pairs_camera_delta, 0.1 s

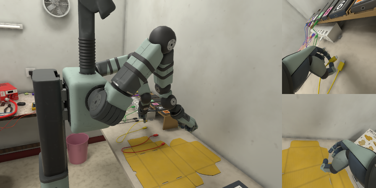R 224 175 903, 4 76 65, 95 17 -26, 14, tips 14 21 91, 14 58 92, 5 36 63, -8 34 55. L 19 191 1264, 4 93 36, 21 34 -92, 2, tips 15 -28 90, 18 -48 92, 5 -38 53, -9 -35 47. Base. Camera 647, 8 -94 -33

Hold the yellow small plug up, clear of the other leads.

R: position x=-12 y=+1 z=-4 rotation rx=-3.0 ry=+8.4 rz=+4.1 grip=-1 thumb thumb_x=+0 thumb_y=+0 thumb_z=+0 index index_x=+0 index_y=+0 index_z=+0 middle middle_x=+0 middle_y=+0 middle_z=+0 ring ring_x=+0 ring_y=+0 ring_z=-1 | L: position x=-26 y=-12 z=+19 rotation rx=-0.7 ry=+8.4 rz=+3.0 grip=-2 thumb thumb_x=+1 thumb_y=-10 thumb_z=-4 index index_x=+0 index_y=+10 index_z=-5 middle middle_x=+0 middle_y=+0 middle_z=+0 ring ring_x=+0 ring_y=+0 ring_z=+0 | base forward=+0 left=+0 turn_left=+0.0
